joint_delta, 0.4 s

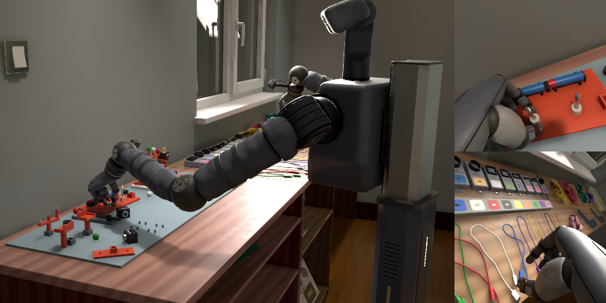R joints 64 66 -45 93 47 -92 49, 572 -498 211, -4 -8 -100, 81 -59 1, 13, tips 15 27 124, 15 66 126, 7 44 74, -10 40 66, -22 39 60. L joints 48 28 -30 66 33 -62 42, 727 282 30, 11 -31 -95, -93 -37 2, 6, tips 16 -31 124, 17 -60 125, 7 -45 63, -10 -43 56, -22 -42 50. Torso joints 609. Base. Camera -587 1343 551, 61 -77 -21, -78 -62 2

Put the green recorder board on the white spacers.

R500500500500500500500499t500500500i500500500m500500500r500500500l500500500 L515505504517504470502504t500501500i499496500m500501505r500501502l500501501 B500500500
